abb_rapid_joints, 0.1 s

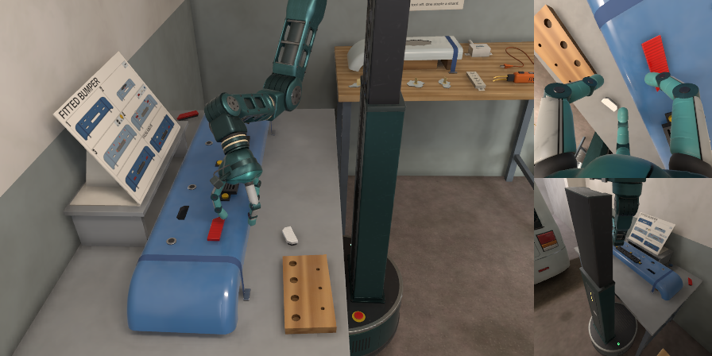R joints -62 28 83 38 -84 120, 246 484 162, 0 14 -99, 58 -81 -11, 68, tips 0 -41 153, 39 23 154, -36 21 152. Torso joints 776. Base. Camera 73 1341 845, 11 -82 -56, -99 -9 -6
MoveAbsJ [-62.4,27.5,83.1,38.5,-83.5,120.2], vmax, fine, tool0;
g_MoveTo 68.4;
Set_thumb [0.0,-40.9,152.6];
Set_index [39.3,22.7,154.2];
Set_middle [-35.8,20.6,152.4];
Set_torso [775.9];
Set_base [0.0,0.0,0.0];

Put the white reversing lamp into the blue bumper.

MoveAbsJ [-66.5,17.8,95.2,38.9,-83.4,113.8], vmax, fine, tool0;
g_MoveTo 66.8;
Set_thumb [0.0,-40.8,152.6];
Set_index [36.2,20.9,152.8];
Set_middle [-35.5,20.4,153.0];
Set_base [-0.1,0.0,0.0];
